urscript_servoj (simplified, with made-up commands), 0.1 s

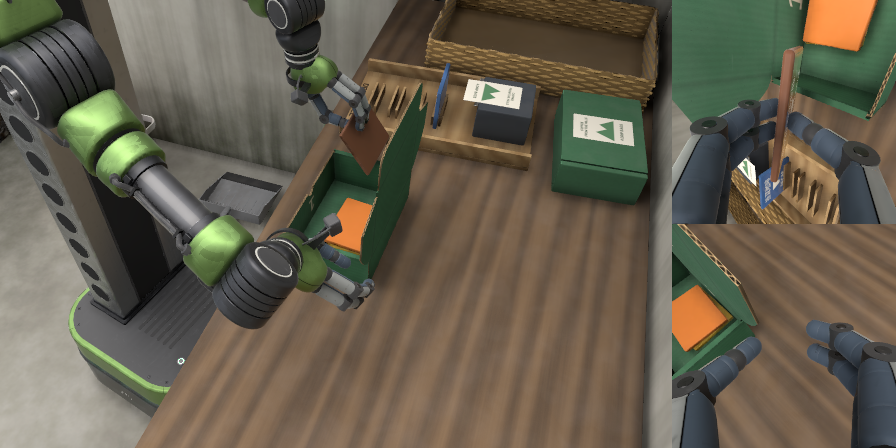R joints 8 34 39 50 -101 2, 654 -128 967, 37 61 -70, 86 -51 1, 39, tips 0 -29 145, 12 28 147, -12 28 146. L joints -15 -12 109 -3 -93 25, 483 166 977, 69 14 -71, -70 -13 -71, 3, tips 0 10 144, 12 -10 146, -12 -10 146. Torso joints 813. Base. Camera 933 -601 1687, -36 56 -74, 84 54 0
right: servoj([0.1437, 0.5911, 0.6727, 0.8706, -1.7657, 0.0269])
right: rq_move(175)
right: set_thumb([0.000, -0.029, 0.145])
right: set_index([0.012, 0.028, 0.147])
right: set_middle([-0.012, 0.028, 0.146])
left: servoj([-0.2536, -0.2039, 1.9022, -0.0454, -1.6222, 0.4414])
left: rq_move(248)
left: set_thumb([0.000, 0.010, 0.144])
left: set_index([0.012, -0.010, 0.146])
left: set_middle([-0.012, -0.010, 0.146])
set_torso([0.813])
set_base([0.000, 0.000, 0.0000])

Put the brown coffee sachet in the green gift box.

right: servoj([0.1442, 0.5883, 0.6782, 0.8711, -1.7676, 0.0283])
right: rq_move(174)
left: servoj([-0.4236, -0.1164, 1.7923, -0.0791, -1.5655, 0.6031])
left: rq_move(255)
left: set_thumb([0.000, 0.005, 0.142])
left: set_index([0.012, -0.005, 0.144])
left: set_middle([-0.012, -0.006, 0.144])
set_base([0.000, 0.000, 0.0004])
